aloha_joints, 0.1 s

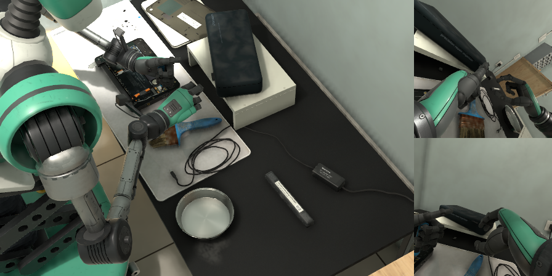R joints 29 23 -55 105 111 36 -69, 534 52 146, 57 48 -67, 79 -7 61, 32, tips 15 23 125, 24 70 125, 6 70 125, -10 40 66, -21 39 59. L joints 52 55 -71 79 15 47 116, 509 135 122, -13 -99 -8, -99 13 3, 0, tips 67 -94 80, 23 -42 59, 5 -41 60, -12 -35 51, -29 -44 57. Torso joints 6. Camera 126 -988 1412, 24 56 -79, 88 -47 -6
[0.903, 0.954, -1.247, 1.383, 0.254, 0.812, 2.030, 0.00, 0.067, -0.094, 0.080, 0.023, -0.042, 0.059, 0.005, -0.041, 0.060, -0.012, -0.035, 0.051, -0.029, -0.044, 0.057, 0.509, 0.407, -0.964, 1.836, 1.937, 0.632, -1.209, 0.33, 0.015, 0.023, 0.125, 0.024, 0.070, 0.125, 0.006, 0.070, 0.125, -0.010, 0.040, 0.066, -0.021, 0.039, 0.059, 0.006]

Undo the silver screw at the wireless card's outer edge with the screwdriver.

[1.018, 0.918, -1.349, 1.264, 0.102, 0.980, 2.166, 0.00, 0.065, -0.096, 0.079, 0.023, -0.045, 0.056, 0.005, -0.044, 0.056, -0.012, -0.038, 0.048, -0.029, -0.045, 0.057, 0.510, 0.407, -0.964, 1.835, 1.939, 0.631, -1.209, 0.33, 0.015, 0.023, 0.124, 0.024, 0.069, 0.125, 0.006, 0.070, 0.125, -0.010, 0.041, 0.066, -0.021, 0.039, 0.059, 0.006]
